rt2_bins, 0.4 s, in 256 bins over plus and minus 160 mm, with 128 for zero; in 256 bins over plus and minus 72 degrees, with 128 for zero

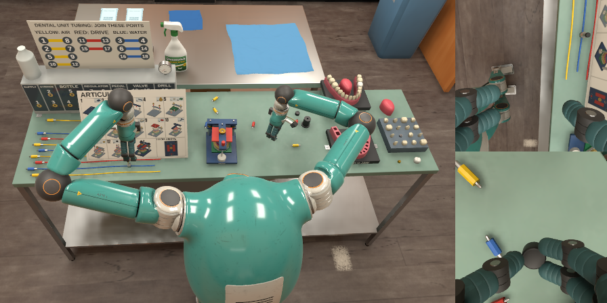R 446 -234 107, 0 0 -100, -71 70 0, 12, tips 0 -15 144, 12 14 146, -12 14 146. L 287 334 310, 0 0 -100, 99 -13 0, 53, tips 0 36 145, 12 -34 147, -12 -35 147. Base. Camera -533 209 1387, 57 -15 -81, -17 -98 6

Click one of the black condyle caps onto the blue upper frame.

0 168 197 150 128 127 129 255 128 128 128 128 128 128 128 128 128 128 128 128 128 128 128 147 128 128 128 128 128 128 128 128 128 128 128 128
